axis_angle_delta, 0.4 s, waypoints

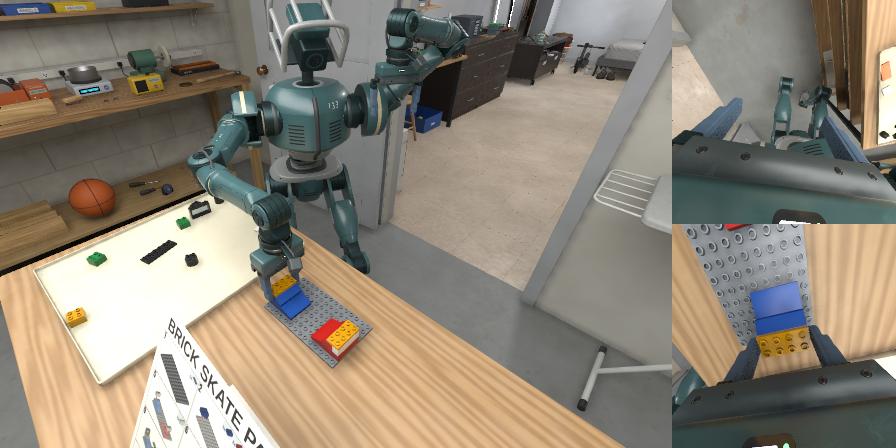R 614 -192 48, 0 -1 -100, 53 -85 1, 68. L 295 192 321, 0 0 -100, 0 -100 0, 110. Base. Camera 1160 -206 626, -77 20 -60, 26 97 0

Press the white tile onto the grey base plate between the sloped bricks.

right position: 0.1 0.1 1.3; rotation: 0.17 -0.99 -0.02 0.4; gripper: 8.5
left position: 0.1 0.0 0.0; rotation: 0.32 0.94 0.12 0.1
base: 0.0 0.0 0.0
